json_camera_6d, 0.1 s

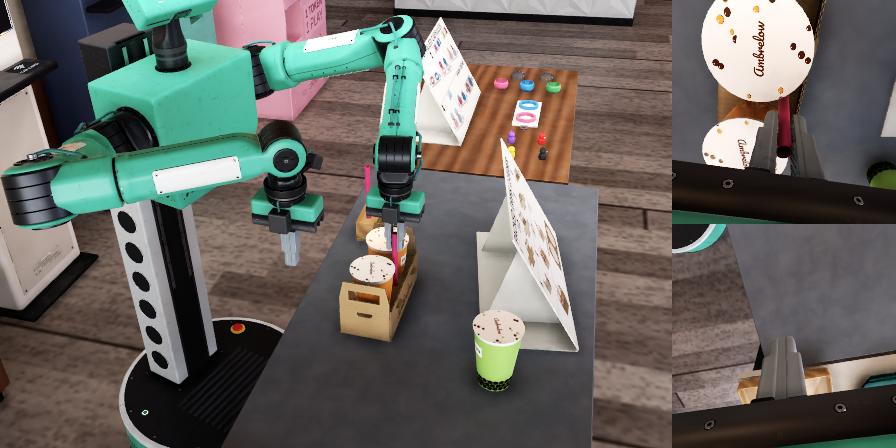R -75 57 1247, 4 83 55, 95 14 -29, 0. L 123 40 1516, 4 84 55, 95 14 -29, 11. Base. Camera 1028, -5 -84 -54
{"right": {"position": [-0.075, 0.057, 1.247], "rotation": [0.316, -0.532, 0.785, 0.948, 0.140, -0.287], "gripper": 0.000}, "left": {"position": [0.123, 0.040, 1.516], "rotation": [0.321, -0.528, 0.786, 0.946, 0.143, -0.290], "gripper": 0.011}, "base": [0.000, 0.000, 0.000]}

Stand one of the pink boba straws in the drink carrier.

{"right": {"position": [-0.076, 0.056, 1.248], "rotation": [0.316, -0.531, 0.786, 0.948, 0.139, -0.287], "gripper": 0.000}, "left": {"position": [0.123, 0.043, 1.518], "rotation": [0.321, -0.527, 0.787, 0.946, 0.146, -0.288], "gripper": 0.009}, "base": [0.000, 0.000, 0.000]}
